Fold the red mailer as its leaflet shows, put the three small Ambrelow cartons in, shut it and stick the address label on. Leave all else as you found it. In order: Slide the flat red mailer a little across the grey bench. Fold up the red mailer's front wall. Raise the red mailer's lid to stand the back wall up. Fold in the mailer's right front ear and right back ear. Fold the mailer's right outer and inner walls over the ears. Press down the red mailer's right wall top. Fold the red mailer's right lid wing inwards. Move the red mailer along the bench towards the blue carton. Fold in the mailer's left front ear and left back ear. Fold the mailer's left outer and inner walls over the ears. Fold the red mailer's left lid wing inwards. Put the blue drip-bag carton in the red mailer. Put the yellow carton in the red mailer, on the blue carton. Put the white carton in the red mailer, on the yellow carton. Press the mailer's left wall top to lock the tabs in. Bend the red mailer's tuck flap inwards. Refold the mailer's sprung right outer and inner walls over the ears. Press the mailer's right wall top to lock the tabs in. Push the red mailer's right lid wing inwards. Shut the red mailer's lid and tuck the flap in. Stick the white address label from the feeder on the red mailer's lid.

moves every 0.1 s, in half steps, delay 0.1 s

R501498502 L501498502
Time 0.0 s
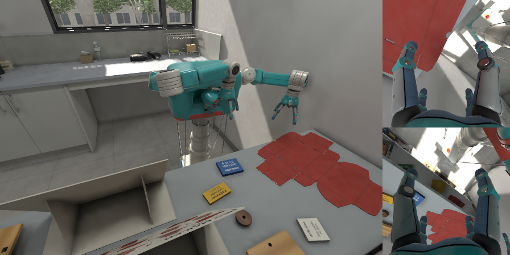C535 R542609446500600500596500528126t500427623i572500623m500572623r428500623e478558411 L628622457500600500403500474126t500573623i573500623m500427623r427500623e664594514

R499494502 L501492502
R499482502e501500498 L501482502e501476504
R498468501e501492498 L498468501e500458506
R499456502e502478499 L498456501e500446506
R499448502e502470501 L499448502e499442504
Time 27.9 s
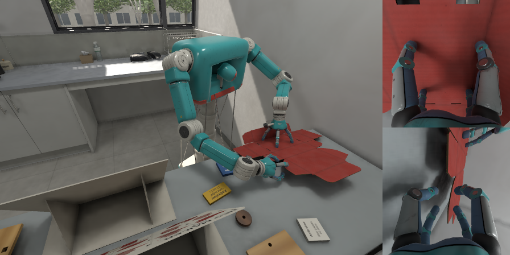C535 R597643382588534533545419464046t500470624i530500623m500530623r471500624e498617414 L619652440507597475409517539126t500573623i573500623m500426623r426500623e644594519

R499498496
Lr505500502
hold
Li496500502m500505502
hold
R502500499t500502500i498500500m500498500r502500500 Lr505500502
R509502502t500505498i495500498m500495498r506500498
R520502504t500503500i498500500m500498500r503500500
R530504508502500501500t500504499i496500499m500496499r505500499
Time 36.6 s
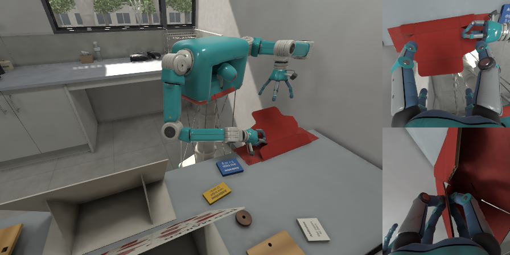C535 R594640431589532532460520590003t500492619i507500619m500508619r492500620e476626429 L604589455504599489455492411126t500573623i572500623m500428623r427500623e654547510

L503498503495464506500
L503498503495462506500
L503498503495462506500
L503498503495462506500
L503498503495462506500
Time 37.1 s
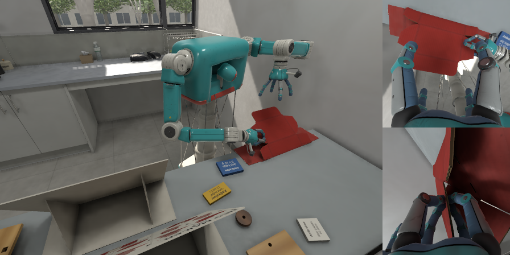C535 R594640431589532532460520590003t500492619i507500619m500508619r492500620e476626429 L605588455504599486485487402126t500573623i572500623m500428623r427500623e655547511

L503496503495462506500
Ri480500484m500477481 L503496503494462506500
L503498503494462506500
L503498503495464506500
L503496503495464506500
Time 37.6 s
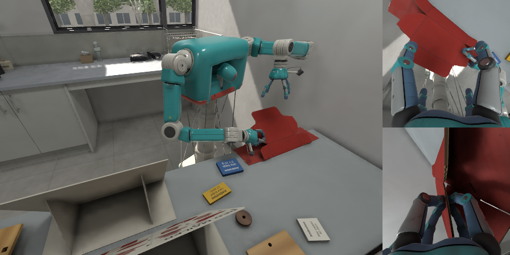C535 R594640431589533533460519590003t500492619i507500619m500508619r492500620e476626429 L606588456504598483525482405126t500573623i572500623m500428623r427500623e656548513

L501496504495462506500
L501498504495462506500
L503498503495462506500
R499510502501498504500 L503498503495462506500
L503498503495462506500
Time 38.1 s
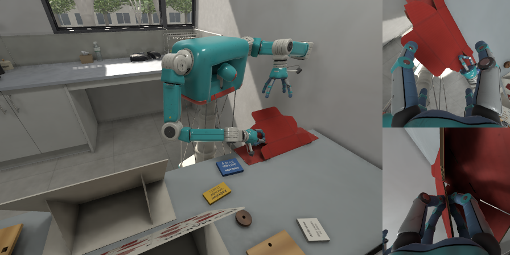C535 R594640432589533533460519590003t500492619i507500619m500508619r492500620e476626429 L606588457506598480557480420126t500573623i572500623m500428623r427500623e657549515

L501498504495464506500
L501496504494464506500
L502496501494462506500
L502498501495464506500
L501498502497470505500
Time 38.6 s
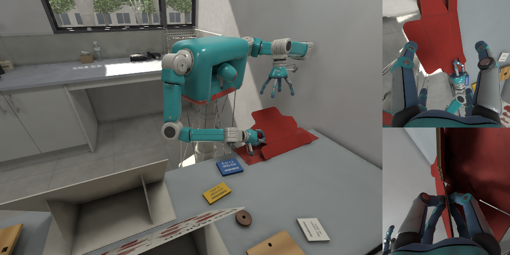C535 R594641432588533533460519589003t500492619i507500619m500508619r492500620e476626429 L607588458508597478582481446126t500573623i572500623m500428623r427500623e657549515

L501498502497478503500e501494502
L501498502498488501500
hold
hold
hold
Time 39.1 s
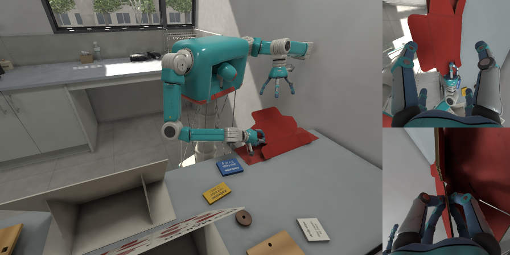C535 R594641432588533533459519589003t500492619i507500619m500508619r492500620e476626429 L607588458510597477590482461126t500573623i572500623m500428623r427500623e657549516

Le499516498
Le493548490
L498498501e487570483
Ri480501485m500476480 Le482576482
L500500500e475574480
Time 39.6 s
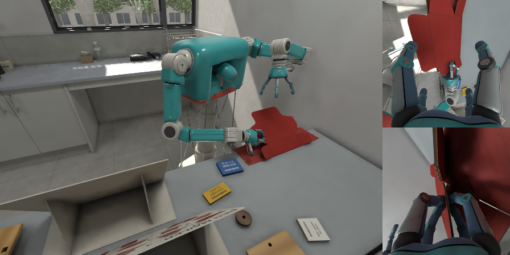C535 R594641432588533533459519589003t500492619i507500619m500508619r492500620e476626429 L607588458509597477590482461126t500573623i572500623m500428623r427500623e656557514

Le476564484
hold
hold
L500498500500500500500
hold
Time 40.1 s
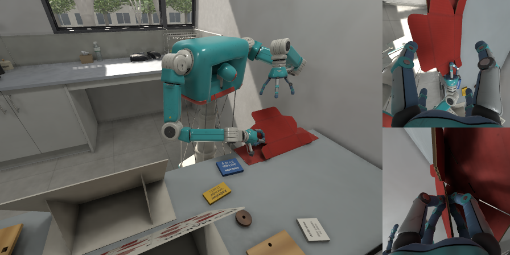C535 R594641432588533533459519589003t500492619i507500619m500508619r492500620e476626429 L607588458509597477590482461126t500573623i572500623m500428623r427500623e652569511

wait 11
Rt500513491i481501486m500476479r524501481
hold
hold
hold
hold
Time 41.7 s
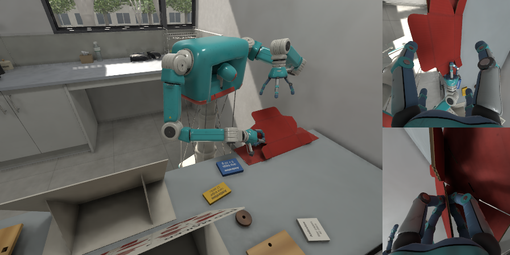C535 R593641432588533533459519589003t500492619i507500619m500508619r492500620e476626429 L607588458509597477590482461126t500573623i572500623m500428623r427500623e652569511

hold
hold
hold
hold
hold
hold
hold
hold
Rt500513492i481501486m500475478r524501481
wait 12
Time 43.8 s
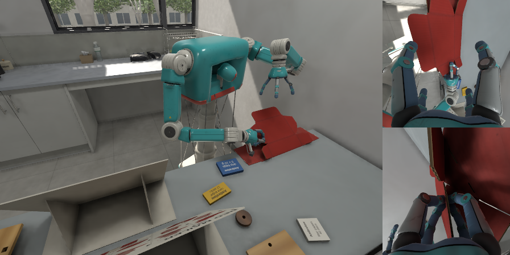C535 R593641432588533533459519589003t500492619i507500619m500508619r492500620e476626429 L607588458509597477590482461126t500573623i572500623m500428623r427500623e652569511

hold
hold
hold
hold
hold
hold
Ri481501487m500474477r524501481
hold
hold
Ri481501486r524501481
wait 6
Rt500512492i481501486m500474476r524501481
Ri481501486r524501481
R501502498507500504500i481501486r524501481
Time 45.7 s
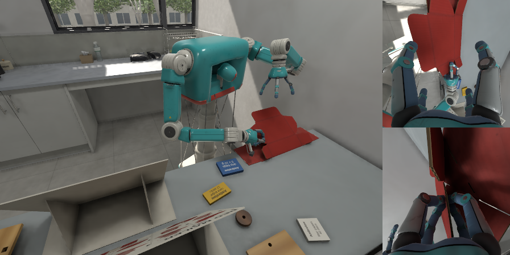C535 R593641432588533533459519589003t500492619i507500619m500508619r492500620e476626429 L607588458509597477590482461126t500573623i572500623m500428623r427500623e652569511

R505490488517504509500i481501486r524501481
R508480479527508513500i481501486r524501481
R511472474533510513500i481501486r524501481
R511472474538510514500i481501486r524501481e523498493
R511476474538510514500i481501486r524501481
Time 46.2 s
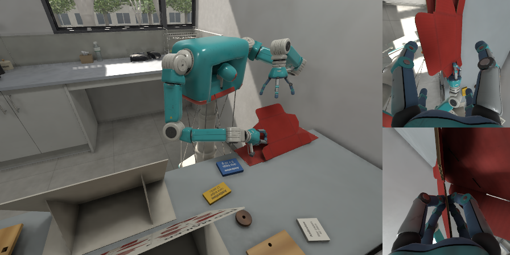C535 R595638429588534534462504592003t500492619i507500619m500508619r491500620e478626427 L607588458509597477590482461126t500573623i572500623m500428623r427500623e652569511

R511478474535510512500i481501486r524501481
R508482472535510512500i481501486r524501481
R510484470537510512500i481501486r524501481
R509486468537512512500i481501486r524501481
R507488469536512510500i481501486r524501481 L501500502
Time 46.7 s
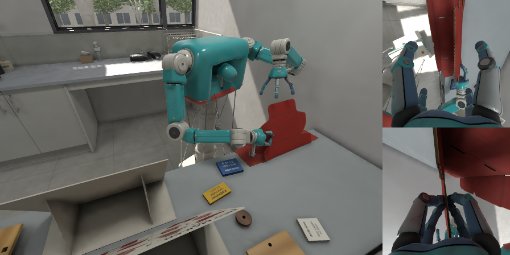C535 R598632421587531538472466590003t500492619i507500619m500508619r491500620e484625424 L607588458509597477590482461126t500573623i572500623m500428623r427500623e652569511

R507492469536512510500i481501486r524501481 L501506502502500501500
R507496469536512510500i481501486r524501481 L506526500504500501500e511492515
R507498467536512508500i481501486r524501481 L516560499507500502500e523482535
R503502470531510507500i481501486r524501481 L527586500509500503500e525484542
R502504479525508505500i481501486r524501481 L532598501512500505500e515510537
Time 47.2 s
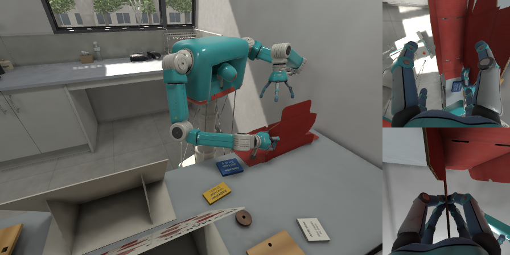C535 R600629413589526538484439578003t500492619i507500619m500508619r491500620e488623423 L608592458509597479590483461126t500573623i572500623m500428623r427500623e654567514

R500504485518506503500i481501486r524501481 L530604501512500507500e503536530
R498504492i481501486r524501481 L526606503512500507500
Rt500512493i481501486r524501481 L526604503512500505500
R498504501501502502500i481501486r524501481 L524604503511500503500
Ri481501486r524501481 L522598504511500503500
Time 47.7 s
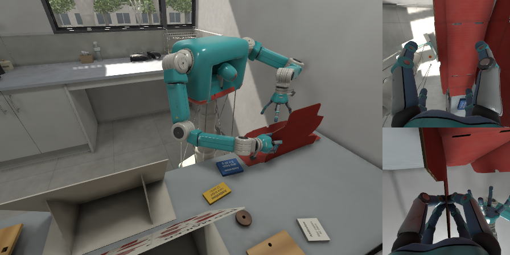C535 R601629409590522538489427567002t500492619i507500619m500508619r492500620e489623423 L617623458503600492591494459126t500573623i572500623m500428623r427500623e655576522

Rt500512492i481501486r524501481 L520592504512500505500
Ri481501486r524501481 L518568503509500503500
Ri481501486r524501481 L507534502
Ri481501486r524501481 L500506500
Ri481501486r524501481
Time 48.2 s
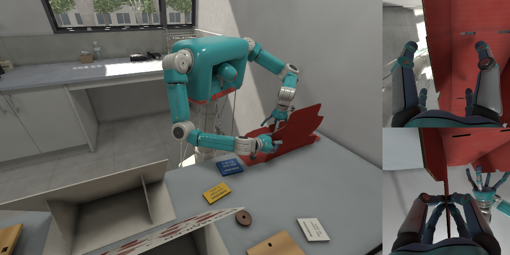C535 R601629409590522537490427567002t500492619i507500619m500508619r492500620e489623423 L621643458500600501591501459126t500573623i572500623m500428623r427500623e652584523

Ri481501486r524501481
Ri481501486r524501481
Ri481501486r524501481
Ri481501486m500474475r524501481 L500496500
Ri481501486r524501481
Ri481501486r524501481 L500496500
Ri481501486r524501481
Ri481501486r524501481
Ri481501486r524501481
R497504505499504502500i481501486r524501481
R497504511499508502500i481501486r524501481
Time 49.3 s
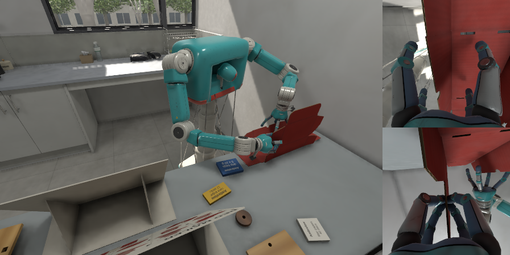C535 R601629409590522537490427567002t500492619i507500619m500508619r492500620e489623423 L621643458500600500591500459126t500573623i572500623m500428623r427500623e652584523

R496506516500510500500i481501486r524501481
R496506516500510500500i481501486r524501481
R497504511i482501486r524501481
R498504507501504502500i482501486r524501481
Ri482502486r524501481
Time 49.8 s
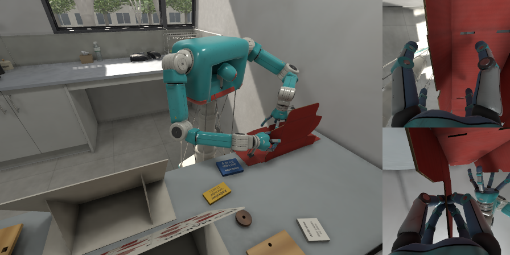C535 R601629411593522531495427568003t500492619i507500619m500508619r492500620e487625426 L621643458500600500591500459126t500573623i572500623m500428623r427500623e652584523

Ri482502486r524501481
Ri482502486r524501481
Ri482502486r524501481 Le490526507
Ri482502487r524501481 L498498501e475556514
Ri482502487r524501481 Le465568515
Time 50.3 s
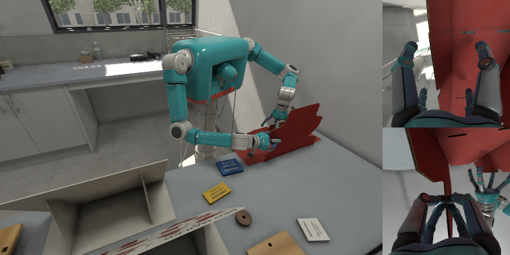C535 R601629411593522530496427568003t500492619i507500619m500508619r492500620e486625427 L621642458500600500591500459126t500573623i572500623m500428623r427500623e651586524

Ri482502487r524501481 L496498501e460568512
Ri482502487r524501481 Le454564508
Ri482502487r524501481 Le449562505
Ri482502487r524501481 L498498501e446558502
Ri482502487m499474475r524501481 Le452546500
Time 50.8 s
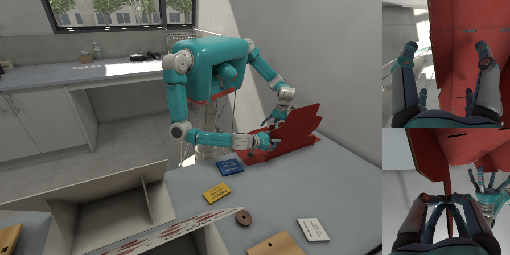C535 R601629411593522530496427568003t500492619i507500619m500508619r492500620e486625427 L621642458500600500591500459126t500573623i572500623m500428623r427500623e640603527

Ri482502487m499474475r524501481
Ri482502487m499474475r524501481
Ri482502487m499474475r524502481 L501500502
Ri482502487m499474475r524502481
Ri482502487r524502481 L498498501
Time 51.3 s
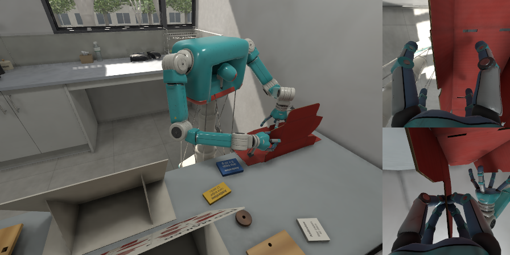C535 R601629411593522530496427568003t500492619i507500619m500508619r492500620e486625427 L621643458500600500591500460126t500573623i572500623m500428623r427500623e634609527

Ri482502487r524502481 L499504498498500499500
Ri482502487r524502481 L498518494491498497500e506500513
Ri482502487r524502481 L500536492484498494500e516496524
Ri482502487r524502482 L499548490479498492500e515496529
Ri482502487r524502482 L500550492483496493500e503504524
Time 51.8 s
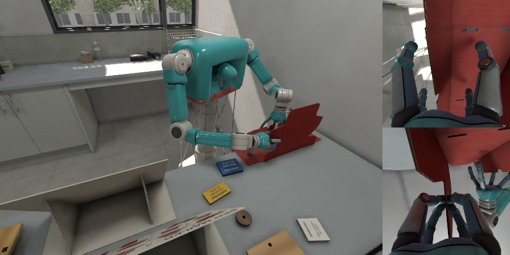C535 R601629411593522530496427568003t500492619i507500619m500508619r492500620e486625427 L621647457503600493592495461126t500573623i572500623m500428623r427500623e636609530

Ri482502487m499473475r524502482 L500544494491498497500
Rt500506496i490501494m500485489r513501492 L499532498
Rt500500501i499500500m500499500r501500500 L499516504500502500500r501500500
Rt500499500i501500500m500501500r498500500 L498514509504504501500t500496502i495500502m500504502r506500502
Rt500497500i503500500m500503500r497500500 L499516511506506500500t500491503i488500503m500511503r513500504
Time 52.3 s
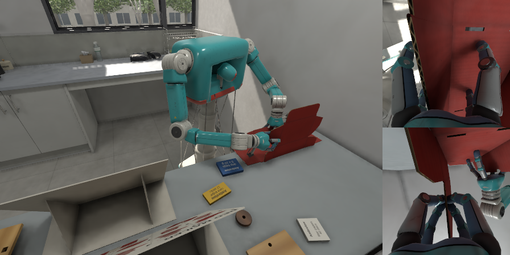C535 R601629411593523530496427568004t500492620i508500619m500509619r492500620e486625427 L621655455506598483592488463126t500574622i572500623m500428623r425500623e636610534

Rt500499499i500500499m500500499r499500499 L499516511511506503500t500483504i477500505m500523505r525500506
Rt500499500i501500500m500501500r498500500 L498512507519504507500t500473505i464500503m500536503r541500506
R500500500t500491501i510500501m500509501r491500501 L497510505526502509500t500467504i461500498m500539499r549500504
R498500499t500486503i515500503m500514503r488500503 L499512504528500510500t500468503i470500496m500530496r549500502
R483498493t500484503i514500503m500516503r489500503 L500516508530500510500t500470499i478500489m500521490r550500494
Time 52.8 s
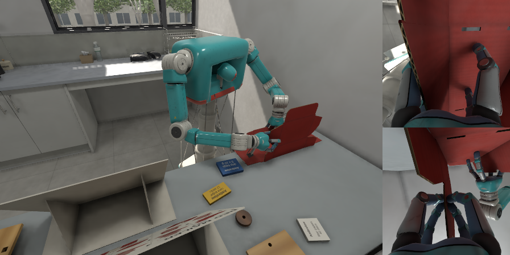C535 R600630411593523530496427568012t500488620i511500619m500513620r488500620e486625427 L621654455504599487591491460090t500565625i538500627m500462628r432500624e637608531

R459498483t500492502i508500503m500508503r493500502 L501520510530500510500t500473495i496500494m500504494r539500494
R440498474i505500502r495500501 L503522510532500509500t500483497i505500498m500495498r531500495
R433498472499500504500r496500501 L503520510532500509500t500499499i520500504m500480503r509500499e496484459
R441500478502504512500t500498500i504500500m500502500r495500500 L502516508530500510500t500509500i526500504m500475503r490500501e500480458
R459504487503510522500r496500500 L502514506528500510500t500516501i529500502m500472502r477500502e499480461
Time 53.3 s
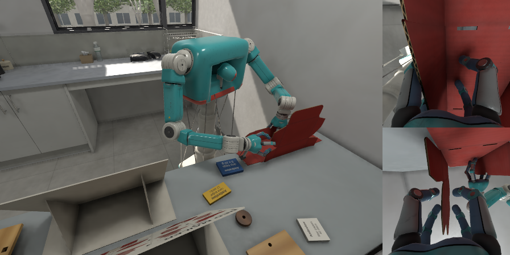C535 R589630407593524529497427568039t500474623i525500623m500526623r476500623e477625426 L622652453498600504591503459054t500540622i527500621m500472622r467500622e637604522

R472504496501514531500t500496500i505500500m500505500r495500500 L504514505526498509500t500519501i525500500m500480500r474500501e496482466
R479506498502514535500 L505516503521498508500t500521500r470500500e498482471
R480508498503516537500t500495500i505500500m500505500r495500500e495494489 L505518503t500522499i505500499r468500499e498488480
R482508497503516537500t500497500e503496491 L505520503510500505500t500523499i499500500r467500498
R484506501505514536500t500496500i504500500m500504500r495500500 Lt500522499r466500497
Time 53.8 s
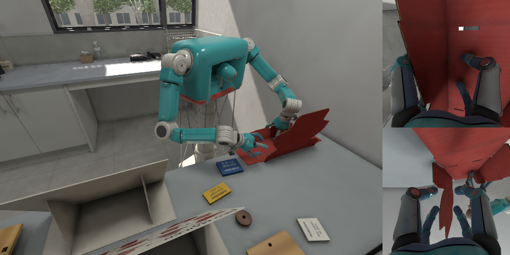C535 R580632405586548520524429566048t500469623i531500623m500531623r469500623e470623423 L622651453494598518591513460089t500548623i559500623m500445623r459500622e638599515

R484508501505514536500t500497500i503500500m500503500 L503522503t500518498i498500500r465500496
R487508506503516537500t500495500i505500500m500505500r496500500 Lr465500494
R493506512503516537500t500497500r497500500 Lt500508498r465500494
R495506518503514537500t500496500i505500500m500505500r495500500 Lt500496501r464500493
R496506520503514537500t500497500 L500522500508498500500t500491502r464500493
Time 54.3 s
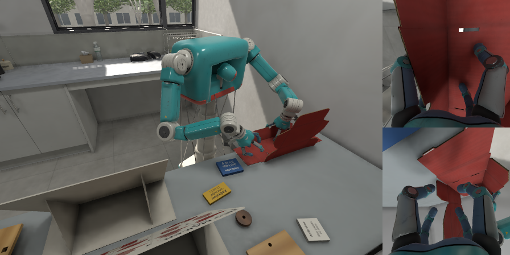C535 R575635407570571511552439559059t500464623i536500623m500536623r464500623e474622419 L622651454492598518590514459111t500569621i556500623m500444623r452500622e638599515

R498506521505514536500t500495500i505500500m500505500r495500500 Lt500488502r463500492
R498506521505514536500 Lt500487502
R498508521503514537500t500496500i505500500m500505500r495500500e554496498 Lt500487502
R498508521503514537500t500497500 Lt500488501r469500492
R498506521503514537500t500496500i505500500m500505500r495500500e552488491 Lt500489501r475500493
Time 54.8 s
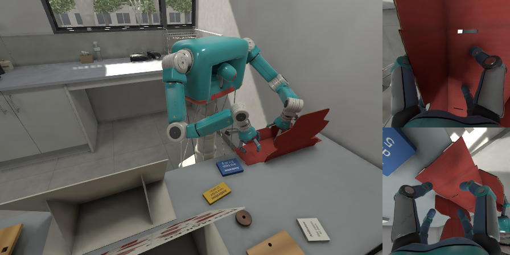C535 R573638413541591505579462548071t500458623i542500623m500542623r458500623e486620416 L623651453492598517590514460103t500561622i556500623m500444623r440500622e639598516

R498506521503514537500i503500500e546476472 Lt500492501i498500500m500501500r495500499
R498504520503514530500e538470466 Lt500490501i489500500m500509500r525500507
R498504515503510524500t500499500e528472469 Li489500501m500510500r530500508
R498502509503506516500e519480480 Lt500491502r530500508
hold
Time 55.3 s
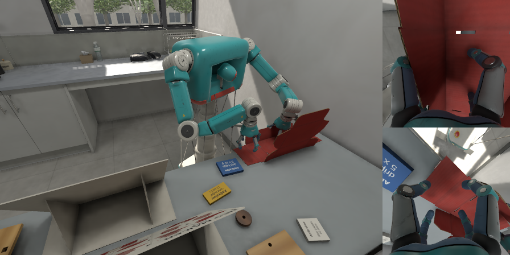C535 R571640418513599504592486537079t500454623i546500623m500547623r454500623e498614410 L623651452495598517591512460092t500556622i552500623m500451623r423500618e638598515

Lr524500505
R500500500500500500500
Lt500493500i495500500m500502500r523500504
Rt500496500i504500500m500503500r497500500 Lt500492500i494500500m500503500r522500504
R502498499t500480500i520500500m500519500r481500500 Lt500492500r522500504
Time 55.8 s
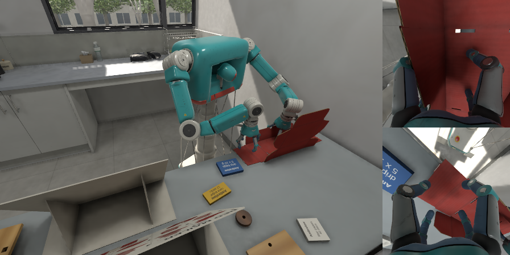C535 R571641418510599504593489536080t500454623i546500623m500547623r453500623e499613409 L623651452494598516591512460087t500555623i548500623m500454623r431500620e638598515

Rt500459491i541500491m500541491r459500491
Rt500452480i547500482m500547482r452500482
Rt500463477i539500477m500539476r461500477
Rt500480483i523500481m500523481r477500481
hold
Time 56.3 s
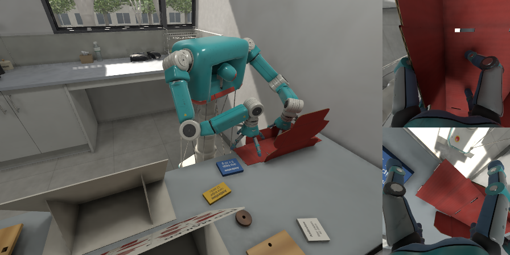C535 R571640418510599504593489536126t500403608i594500610m500595610r405500609e499613409 L623651452493598516591513460082t500552623i546500623m500457623r432500620e638598515

L496522514
hold
L494518516506500500500t500496500i499500500m500499500r520500503
L492512521499500498500t500501501i505500501m500492501r515500504
L484506524492498494500t500506501i512500500m500486500r509500503
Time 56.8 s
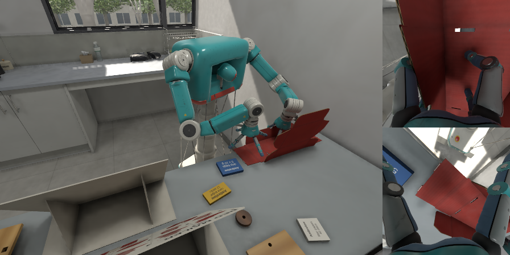C535 R571641418510599504593489536126t500396599i602500602m500604600r396500600e499613409 L622651452493599515591512460082t500552623i545500623m500457623r434500621e639599516

L472500523488498493500t500512500i517500500m500482499r500500502
L458498515489500493500t500506500i510500499m500490499r503500501
L445498506492500494500t500508499i510500499m500490499r496500500
L440498503495500497500t500504500i505500500m500495500r497500500
L441500505495500497500t500506500i507500500m500493500r494500500
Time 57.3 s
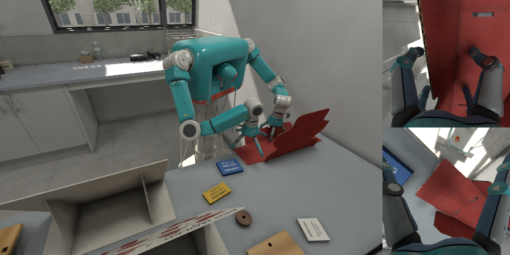C535 R571640418510599504593489536126t500396599i602500602m500604600r396500600e499613409 L614652456499600503592503461108t500561623i561500623m500439623r439500623e638603523

L451500511495502497500i504500500m500496500e491508498
L467498516t500504500i504500500m500496500r496500500
L484498522498502501500t500503500i503500500m500497500r497500500
L489498526500504500500e510498518
L493498525500504500500t500501500r498500500e513494515
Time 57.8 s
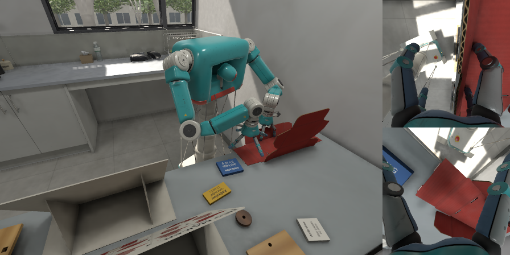C535 R571641418510599504593489536126t500395599i602500602m500604600r396500600e499613409 L604652459500600500592500460124t500569623i569500623m500431623r431500623e636606524

L499498517
L512500507498502499500t500501500i501500500m500499500r499500500
L532500495493500498500t500501500
L548502487489500497500t500502500i502500500m500498500r499500500
L554502486486500496500
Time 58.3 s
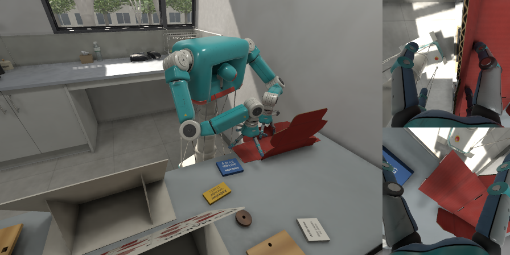C535 R571641418510599504593489536126t500395599i602500602m500604600r396500600e499613409 L606652462501600498591498458126t500571623i571500623m500429623r429500623e639604527

L557502487486500494500r499500500
L554504486488500493500i501500500m500499500
L542512487491500497500
L524520491
L509522495t500499500i498500500m500502500r501500500
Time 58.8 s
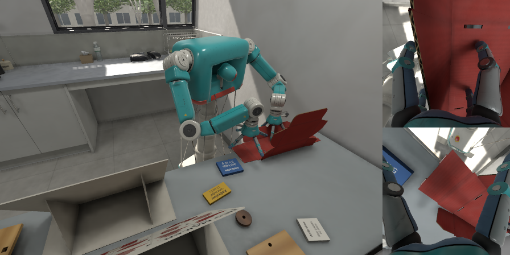C535 R571641418510599504593489536126t500395599i602500602m500604600r396500600e499613409 L620654458505599487591490459126t500572623i573500623m500427623r428500623e643602532

L502520499r503500501
L502518501506500500500t500494502i493500502m500507502r510500503
L502514499516500504500t500482504i477500505m500523505r527500506
L503510497521498506500t500471505i460500504m500540504r544500505
L505510494525498507500t500470504i463500501m500537501r545500504
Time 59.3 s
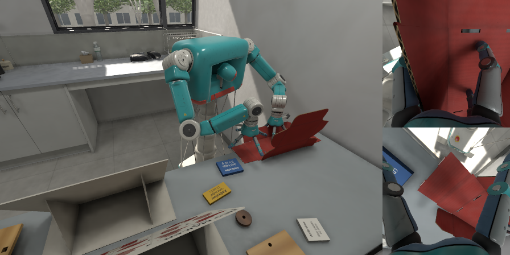C535 R571640419510599504593489536126t500395599i602500602m500604600r396500600e499613409 L621655456505599484590489459126t500573623i568500624m500432624r426500621e643602532

L502512499528500508500t500476503i478500499m500521499r539500502
L502518506530500510500t500474499i480500491m500520491r546500492
L502520508530498510500t500480498i490500493m500510493r540500493
L500520508532498509500t500491499i508500498m500492498r520500498
L500518506530498510500t500501499i525500501m500475501r485500501
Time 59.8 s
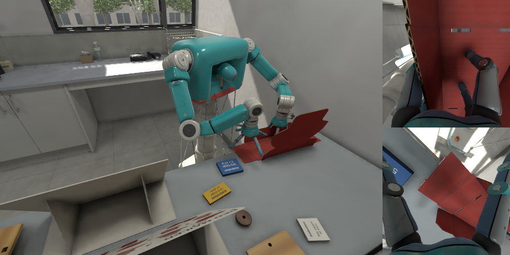C535 R571641418510599504593489536126t500395599i603500602m500604600r396500600e499613409 L622652453500600499591500458065t500552625i526500623m500474623r465500622e643599524

L502514506529498512500t500504499i529500501m500471501r471500502
L502514506527498513500t500496499i517500499m500485499r481500501
L501516504522498512500t500502500i516500498m500489499r474500501
L501516504517498509500t500503500i511500498r473500500
Lt500504500i510500498r470500499
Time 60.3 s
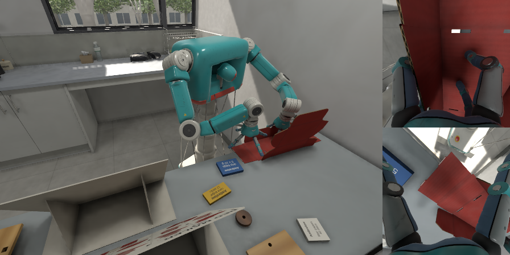C535 R571640418510599504593489536126t500395599i603500602m500604600r396500600e499613409 L623651453496599515590510458089t500552623i552500623m500449623r462500622e640596515

Lt500505500i505500499r468500498
Lt500506501i501500500r466500497
L497520505507498504500t500506500i495500501r464500495
Lt500506500i494500501r463500494
Lt500506500i494500501r464500493
